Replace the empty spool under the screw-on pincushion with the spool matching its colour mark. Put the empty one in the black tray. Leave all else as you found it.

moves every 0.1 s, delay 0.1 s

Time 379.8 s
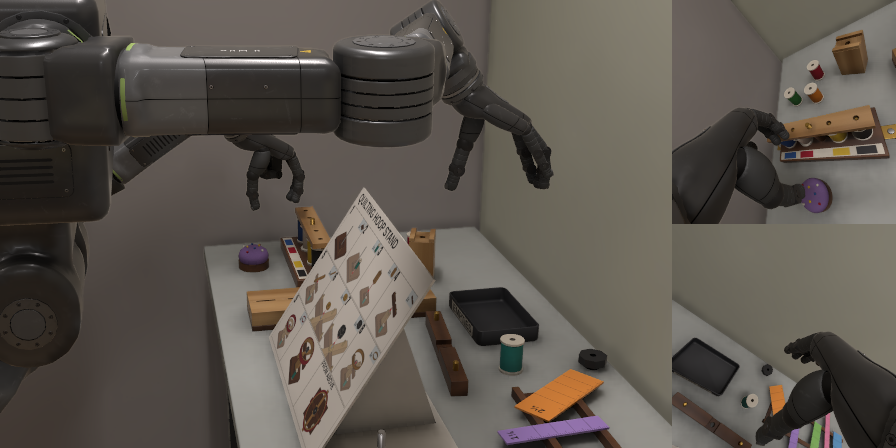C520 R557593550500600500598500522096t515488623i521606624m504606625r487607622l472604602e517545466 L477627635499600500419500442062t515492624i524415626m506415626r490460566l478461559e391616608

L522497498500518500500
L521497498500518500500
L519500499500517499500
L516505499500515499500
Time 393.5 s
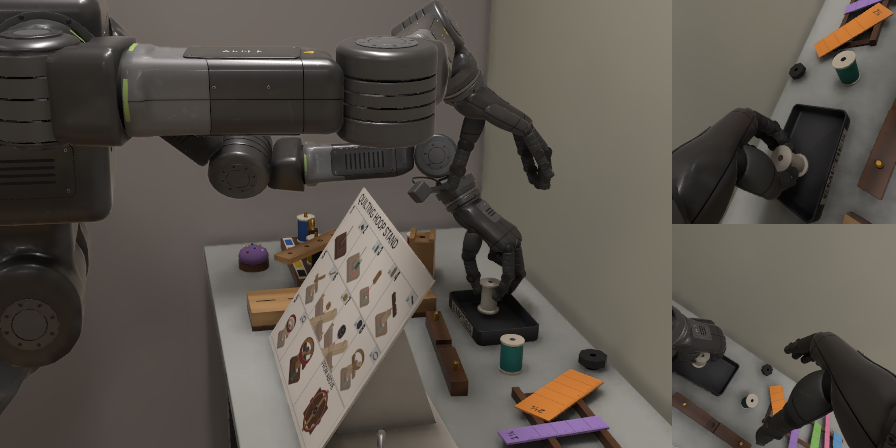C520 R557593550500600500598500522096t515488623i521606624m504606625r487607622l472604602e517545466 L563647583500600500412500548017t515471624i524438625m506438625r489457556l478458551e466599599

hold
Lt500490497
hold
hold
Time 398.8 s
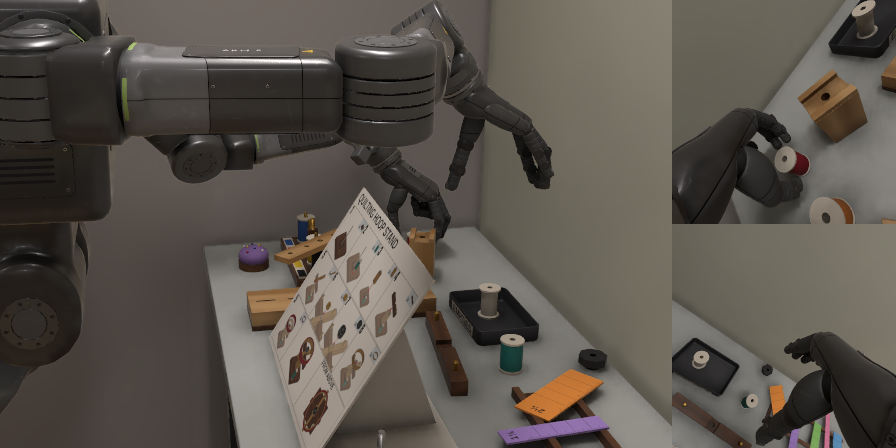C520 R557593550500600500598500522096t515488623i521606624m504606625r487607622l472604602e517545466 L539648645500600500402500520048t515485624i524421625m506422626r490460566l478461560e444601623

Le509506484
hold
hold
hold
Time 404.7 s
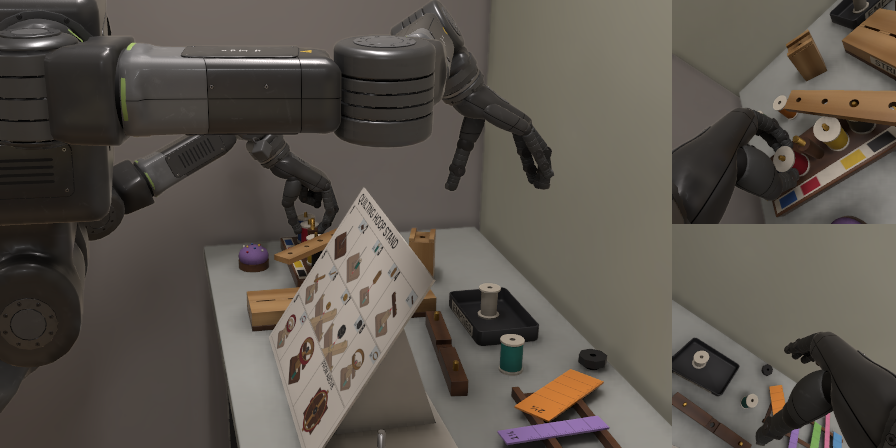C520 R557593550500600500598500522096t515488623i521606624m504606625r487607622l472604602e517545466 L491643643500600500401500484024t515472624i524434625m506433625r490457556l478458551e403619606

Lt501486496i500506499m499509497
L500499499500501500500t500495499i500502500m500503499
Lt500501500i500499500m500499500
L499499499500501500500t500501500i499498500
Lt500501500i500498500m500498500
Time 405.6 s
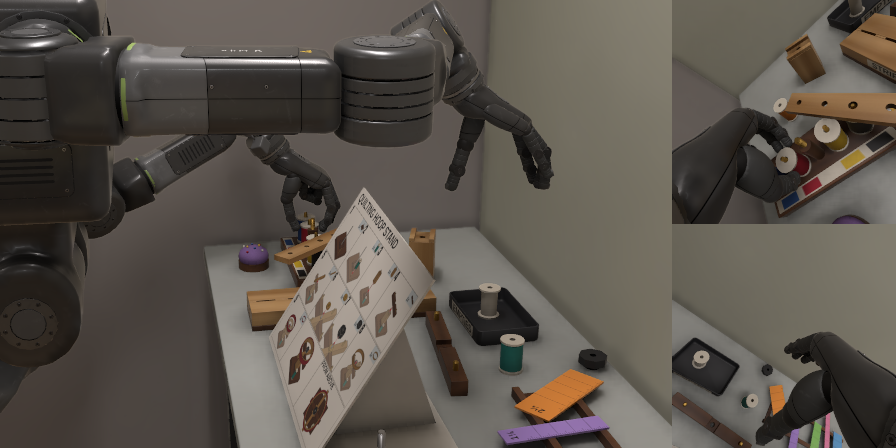C520 R557593550500600500598500522096t515488623i521606624m504606625r487607622l472604602e517545466 L491640643500600500401500487035t515478624i524427625m506427625r490458557l478458552e403619607

L500469493500510500500i500497500r500501504l501502505e508493515
L502477486500514500500r500500503
L504487478500517500500r500500502l500500502
L505495472500519500500r500500502l500500502
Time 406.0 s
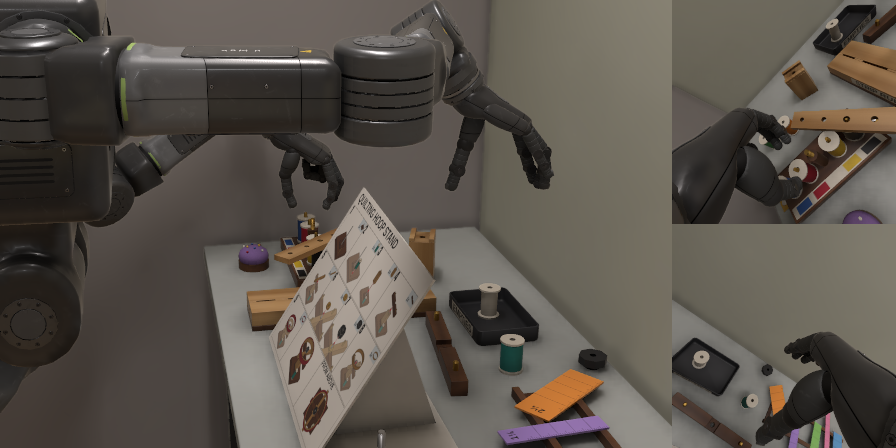C520 R557593550500600500598500522096t515488623i521606624m504606625r487607622l472604602e517545466 L492630639500600500400500504045t515483624i524423625m506423625r490460562l478460557e405616613

L505498470499519500500r500500502
L505499470499519500500r500500502
L506499470500519500500r500500502l501500501
L505500470500519500500
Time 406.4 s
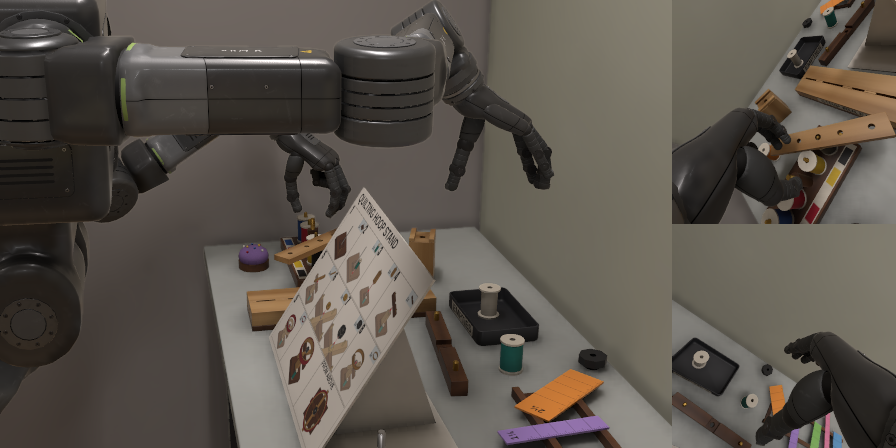C520 R557593550500600500598500522096t515488623i521606624m504606625r487607622l472604602e517545466 L494629627500600500405500531045t515483624i524423625m506423625r490460565l478460559e407615615

L505501472500519500500r500500501l501501501e509500500
L504508478499516500500
L503517484499514500500
L500522492500511500500
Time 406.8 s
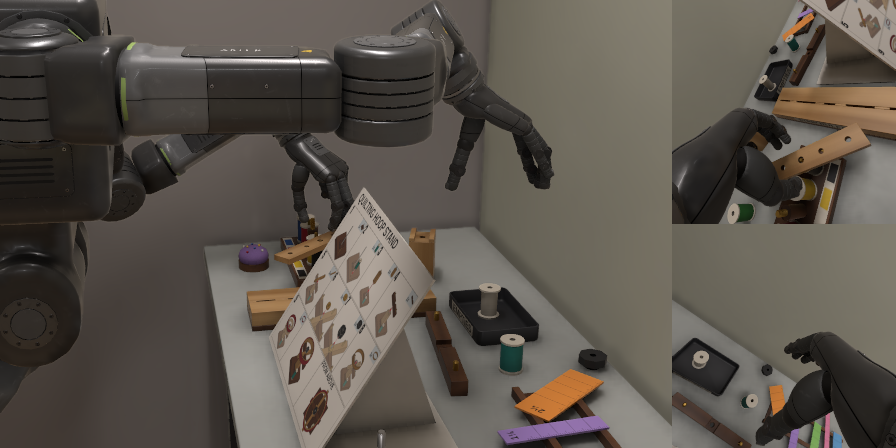C520 R557593550500600500598500522096t515488623i521606624m504606625r487607622l472604602e517545466 L496632618500600500416500554045t515483624i524423625m506423625r490460566l479461560e410615616

L499521497500508499500
L499513499
hold
hold
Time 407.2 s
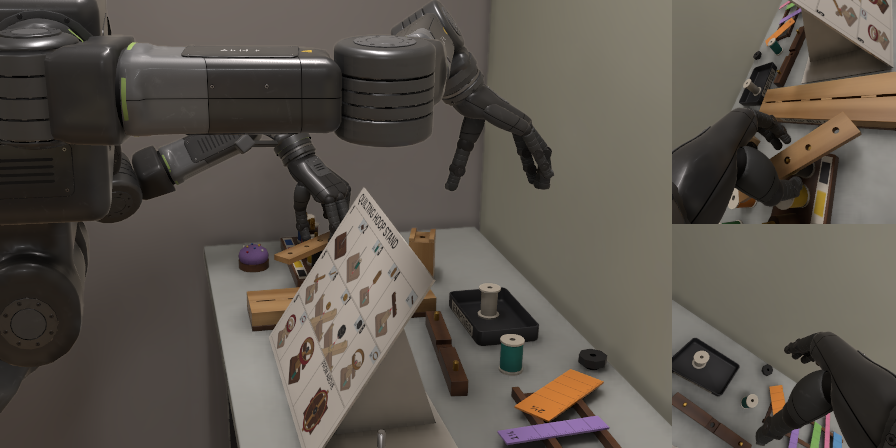C520 R557593550500600500598500522096t515488623i521606624m504606625r487607622l472604602e517545466 L497639617500600500421501561045t515483624i524423625m506423625r490460566l479461560e409615615

hold
Lt500495500i500505500m500506500
L499499499500501500500t500490500i500510500m500510500
Lt500495500i500502500m500502500
Lt500501500i500501500m500501500
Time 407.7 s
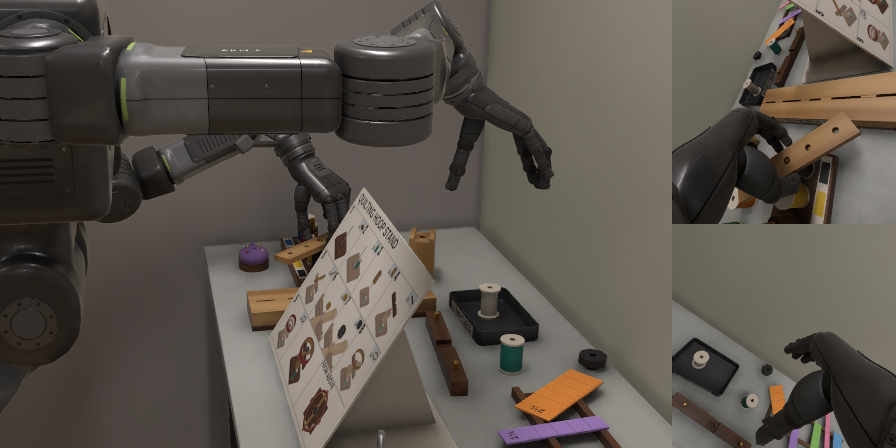C520 R557593550500600500598500522096t515488623i521606624m504606625r487607622l472604602e517545466 L496639616500600500422501562032t515477624i524430625m506430625r490460566l479461560e409615615

Lt500502500i500504500m500501500
L500497499500499500500t500495499i500504500m500505499r500500499l500500499
L500489499500493500500t501487498i499506499m500507498r500500497l500500498
L500481499500486500500t500499500i500501500m500501500r500500501l500499500
L499479501501482500500t500495499i500504499m500503499r500499500l500499500
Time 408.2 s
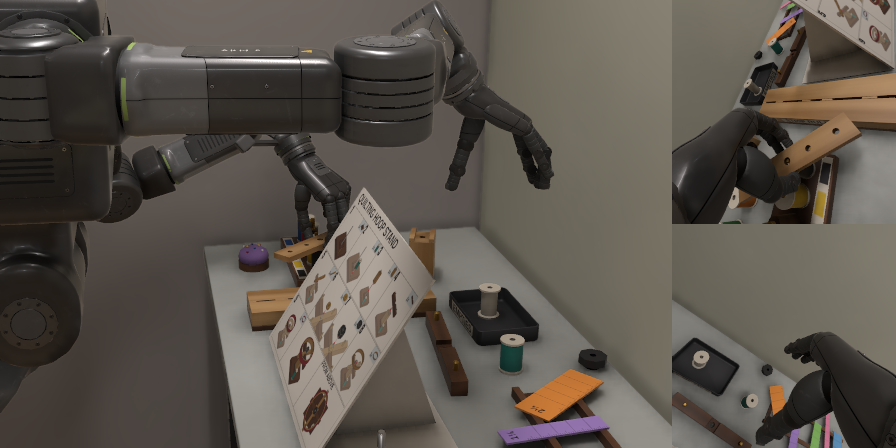C520 R557593550500600500598500522096t515488623i521606624m504606625r487607622l472604602e517545466 L497638616500600500419501559030t515476624i524432625m506431625r490460565l479461559e409615615

L498482504501482500500t501488497i499508498m500506498r500499498l500499498
L497488509500483500500t501484496i499509498m500508497r500500497e498504493
L497494514500483500500r500500497
L496498517500482500500t501484497i499509498m499508498r500500497l501500498
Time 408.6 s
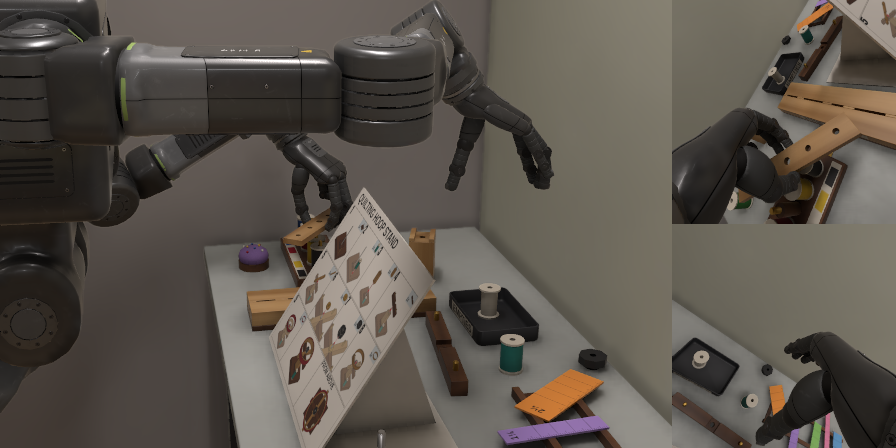C520 R557593550500600500598500522096t515488623i521606624m504606625r487607622l472604602e517545466 L496631619500600500407500537028t515476624i524433625m507432625r490459563l479460557e408616613

L496498517500482500500l501499498
L496498517500483500500r500500497l500499498
L496499517501483500500
L496499517501482500500t502483496r500499497l500500498
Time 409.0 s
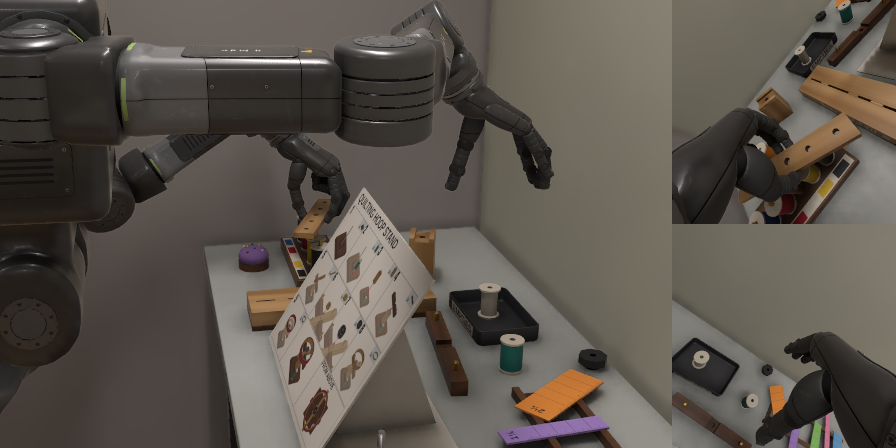C520 R557593550500600500598500522096t515488623i521606624m504606625r487607622l472604602e517545466 L495631626500600499401500513028t515476624i524433625m506433625r490459560l479459555e406618610

L496499516500483500500
L497500515500483500500l500499498
L498503511500484500500r499499499l500499498
L498502506501490500500
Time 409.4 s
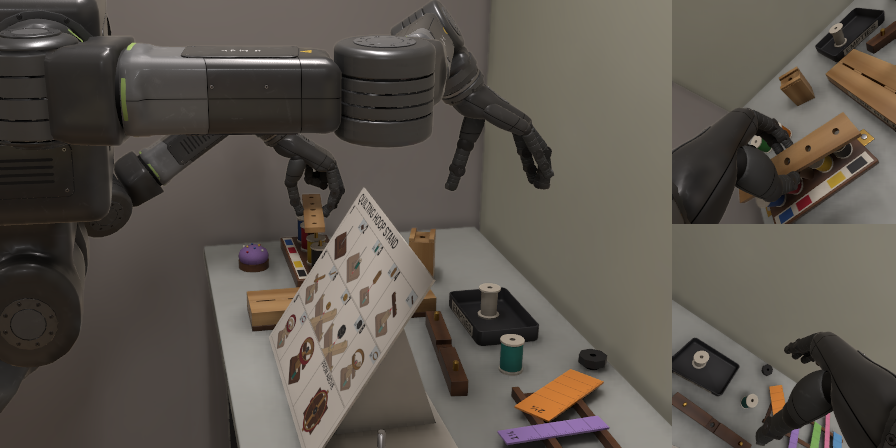C520 R557593550500600500598500522096t515488623i521606624m504606625r487607622l472604602e517545466 L493631633500600499401500488028t515476624i524433625m506433625r491459557l479459552e406619608

hold
Lr500499499
hold
hold
L500500499
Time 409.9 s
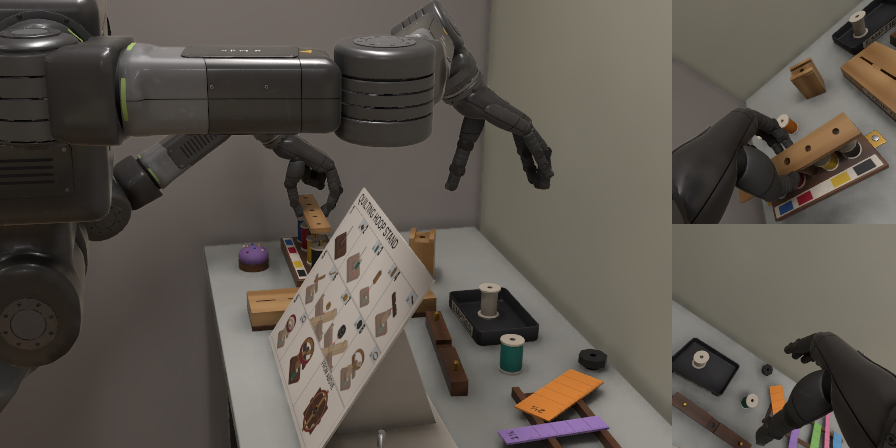C520 R557593550500600500598500522096t515488623i521606624m504606625r487607622l472604602e517545466 L493632635500600500402500479028t515476624i524433625m506433625r490457556l478458551e406620606

L501502499500499500500
L501504499
L500504499
L499504499
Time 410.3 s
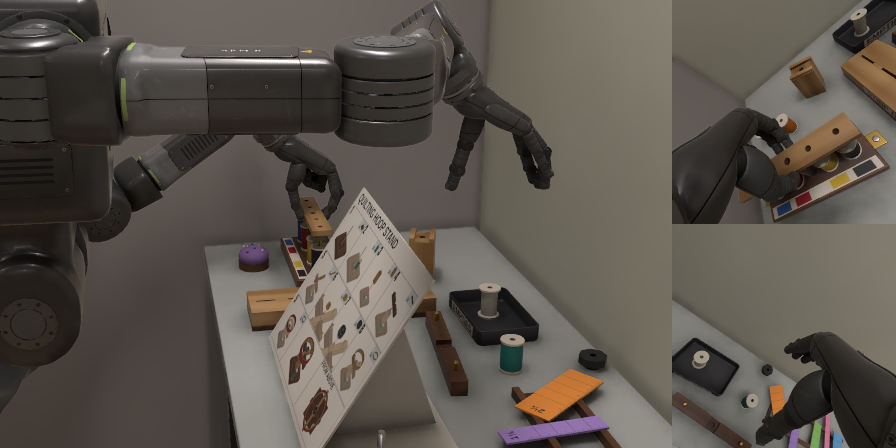C520 R557593550500600500598500522096t515488623i521606624m504606625r487607622l472604602e517545466 L493633635500600500402500478028t515476624i524433625m506433625r490457556l478458551e406620605

L499504499
L499504499
L499504499
L500504499
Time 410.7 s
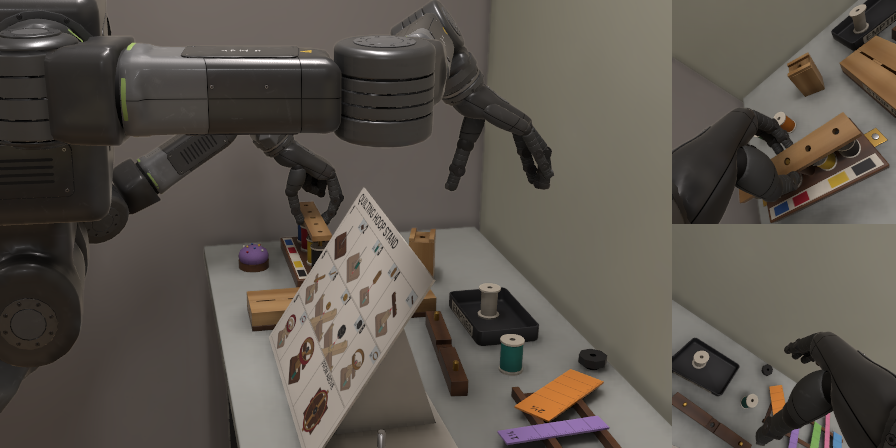C520 R557593550500600500598500522096t515488623i521606624m504606625r487607622l472604602e517545466 L493636635500600500402500478028t515476624i524433625m506433625r490457556l478458551e405620605

L500504499e500502495
L499504499
L499504499
L499503499
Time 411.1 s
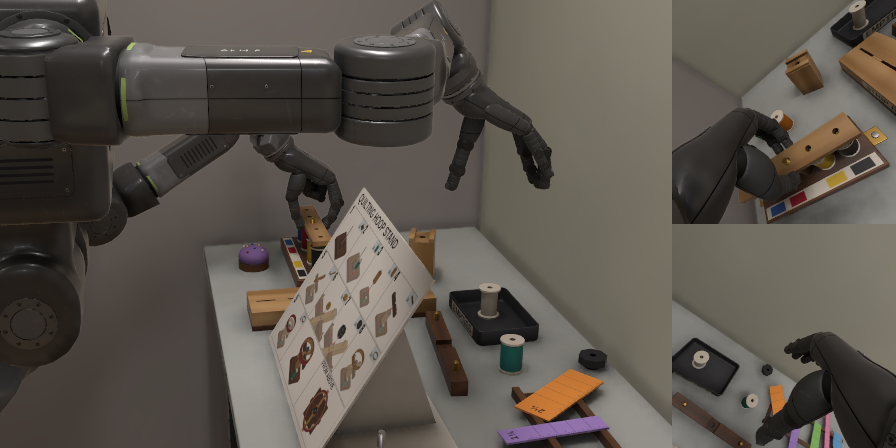C520 R557593550500600500598500522096t515488623i521606624m504606625r487607622l472604602e517545466 L493638635500600500402500478028t515476624i524433625m506433625r490457556l478458551e405621603

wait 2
Lt501491498i499504499m500504499
L500500499500501500500t500501500i500501500m500501500
Li500499500m500499500
L500500499500501500500t500501500i500498500m500498500
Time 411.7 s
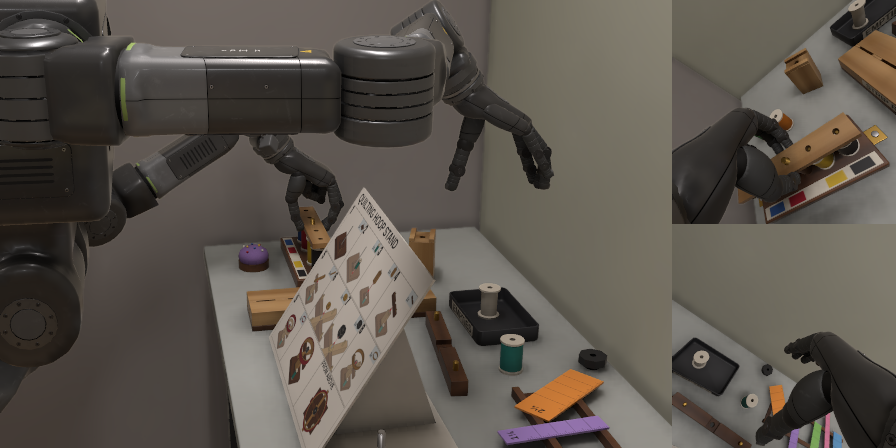C520 R557593550500600500598500522096t515488623i521606624m504606625r487607622l472604602e517545466 L493638635500600500402500479029t515477624i523433625m506432625r490457556l478458551e404621603

L499500498t500501500i500497500m500497500
L499497499t500502500i500497500m500497500
L499486499500499500500t500508500i500492500m500491500r500500503l500502502
L499474499t500512500i500487500m500487500r500501504l500501503
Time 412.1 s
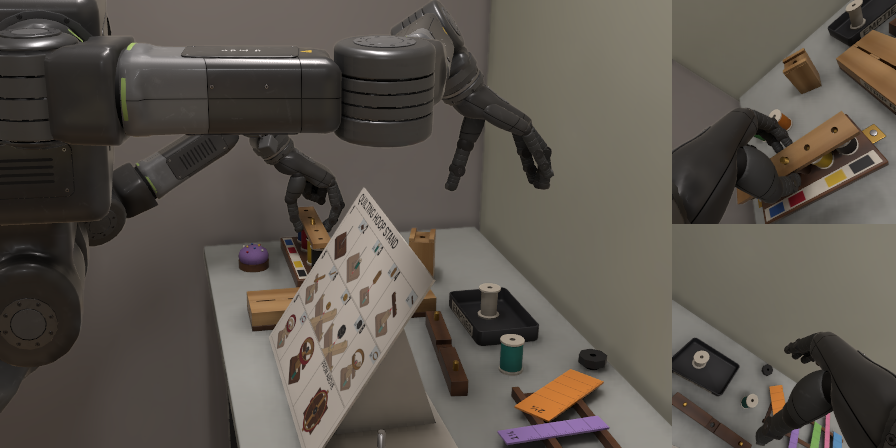C520 R557593550500600500598500522096t515488623i521606624m504606625r487607622l472604602e517545466 L493639635500600500402500480034t515479624i524430625m506429625r490457556l478458551e404621603

L496470499500499500500t500515500i500484500m500484500r500502507l501502506
L493472499500498500500t500510500l500500504
L489480499500492500500r500499503l500500502
L485489499500485500500r500500502l500500502
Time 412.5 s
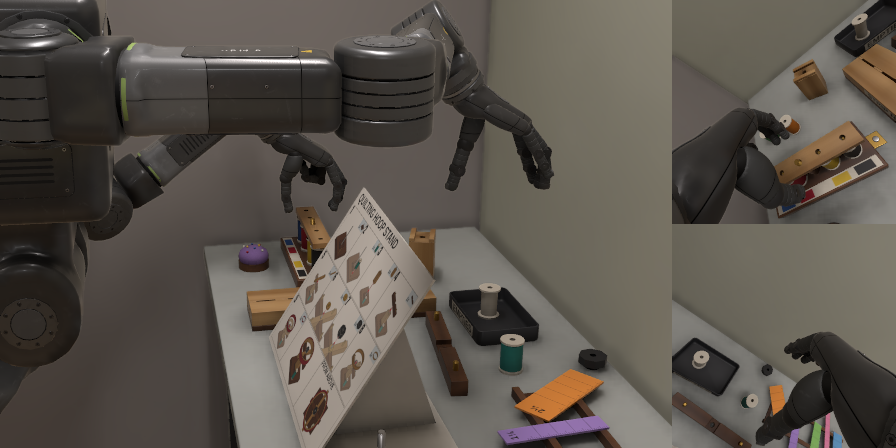C520 R557593550500600500598500522096t515488623i521606624m504606625r487607622l472604602e517545466 L492628635500600500403500478066t515494625i524413626m506413625r490459563l478460556e406619607

L481496499500481500500r500500502
L479498499500481500500
L477500499500481500500r500501501l500500501
L477501500500481500500r500501501
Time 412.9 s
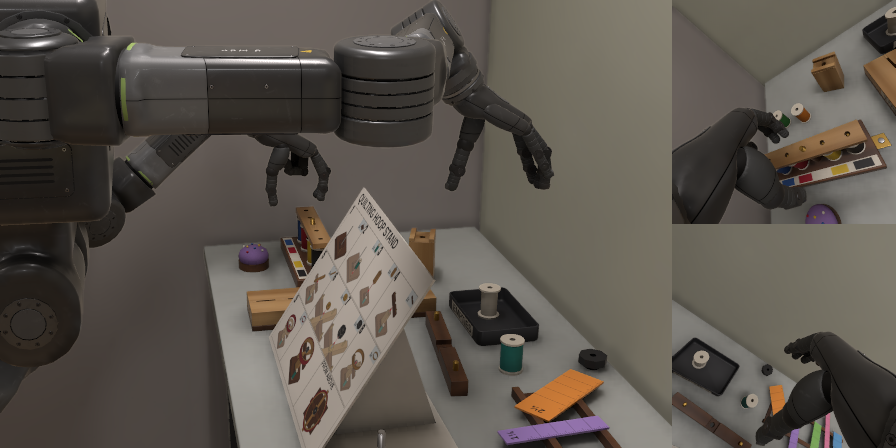C520 R557593550500600500598500522096t515488623i521606624m504606625r487607622l472604602e517545466 L485626635501600500411501455069t515496625i524412625m506411625r490459565l478460558e403621601

L477502500500481501500
L477502499500481501500l501501501
L478501499500481501500e490503485
L479503500500481501500e485500492
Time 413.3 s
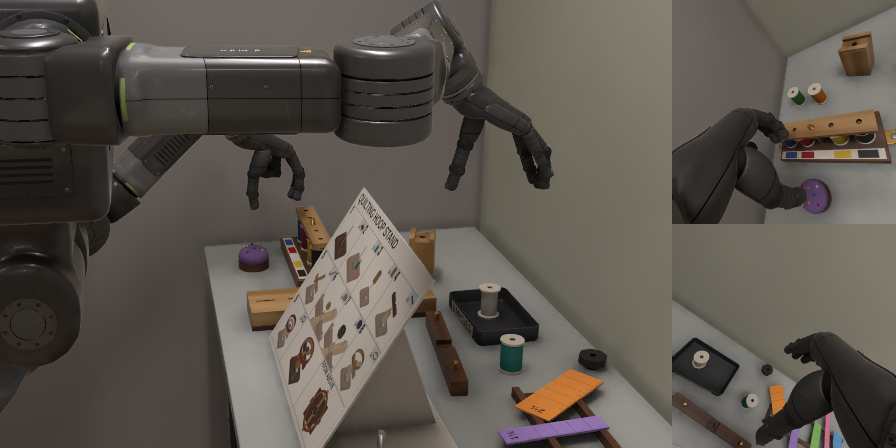C520 R557593550500600500598500522096t515488623i521606624m504606625r487607622l472604602e517545466 L475627635501600500426500433069t515496625i524412625m506411625r490460566l478460559e399623593

L482506500500482500500e482497498
L485510500501485500500e480496499
L489519500501491500500e477495498
L493527499e473492501
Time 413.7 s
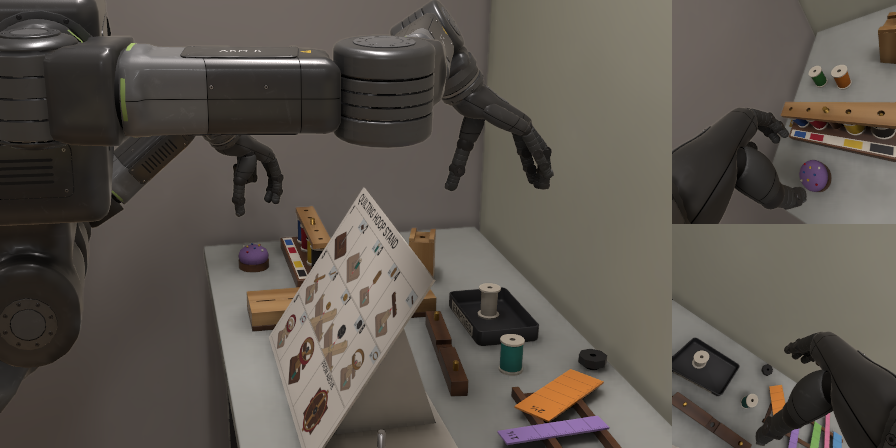C520 R557593550500600500598500522096t515488623i521606624m504606625r487607622l472604602e517545466 L468629635500600500445500416069t515496625i524412625m506411625r490460566l479461560e392623590

L496529499e477493500
L498524499e486496496
L500514499
L500505499
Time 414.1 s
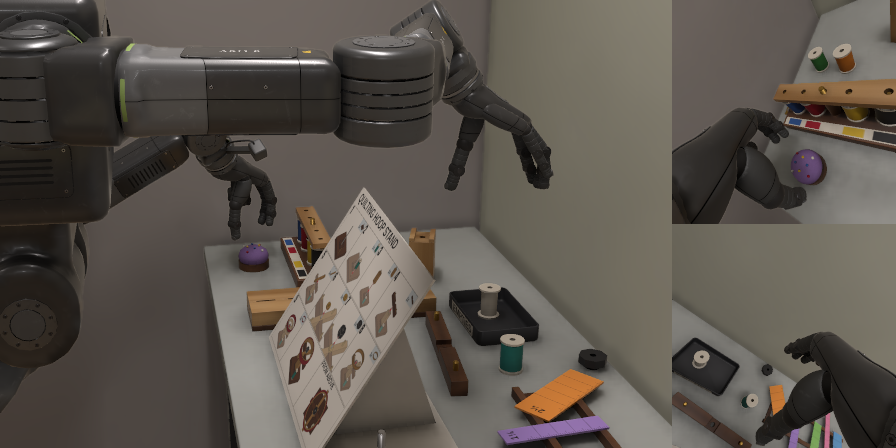C520 R557592550500600500598500522096t515488623i521606624m504606625r487607622l472604602e517545466 L466641635500600500448500415069t515496625i524412625m506411625r490460566l479461560e383620589

hold
L500499499
hold
L500503499
L500511498t501495500i500503500m500503500r500500499l500500499
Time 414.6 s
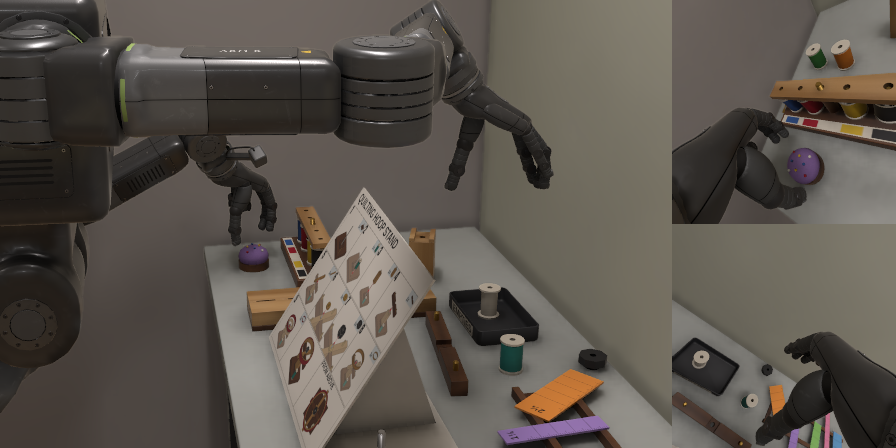C520 R557592550500600500598500522096t515488623i521606624m504606625r487607622l472604602e517545466 L466642635500600500448501415069t515496625i524412625m506411625r490460566l479461560e383620588

L501518498t500498500i500502500m500502500r500499500l500499500e495498498
L501521498t500497500i500502500m500502500l500499500e493497501
L501521499500500500500t500490500i500505500m500505499r500500498l500500499e492496504
L500518498t500499500i500501500m500501500r500501500l500501500e494496504
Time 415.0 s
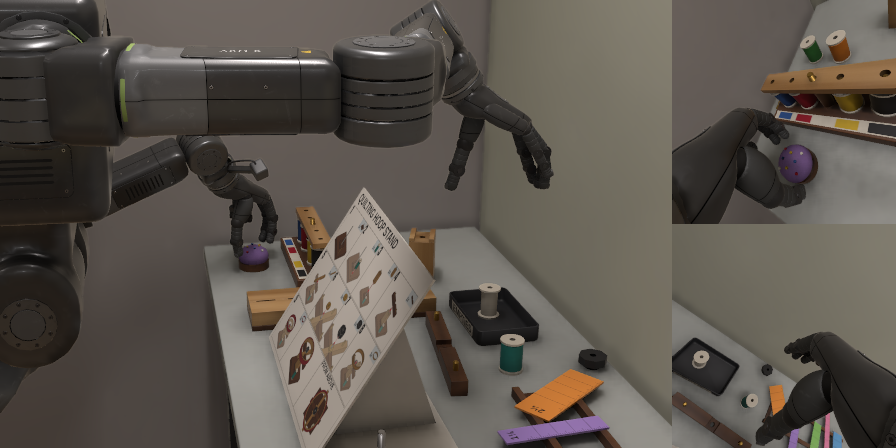C520 R557592550500600500598500522096t515488623i521606624m504606625r487607622l472604602e517545466 L466649635500600500448500415064t515493625i524414625m506413625r490459566l479460559e381620588

L500512499t500502500i500499500m500499500r500500501e496498502
Le499499500
hold
hold
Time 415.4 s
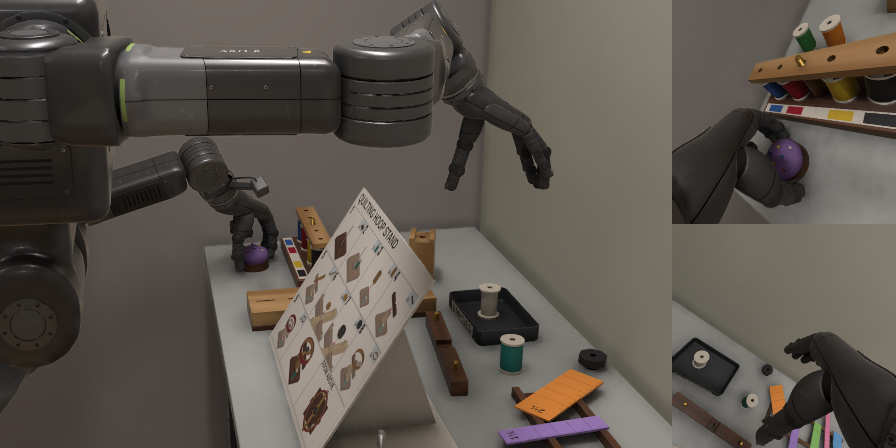C520 R557593550500600500598500522096t515488623i521606624m504606625r487607622l472604602e517545466 L466655634500600500448500415062t515491625i524415625m506414625r490460566l479461559e379619589

hold
Lt500498500i500503500m500503500
L500499499500501500500t500493500i500508500m500508500
Lt500499500i500503500m500504500
Lt500494500i500502500m500502500r500500499
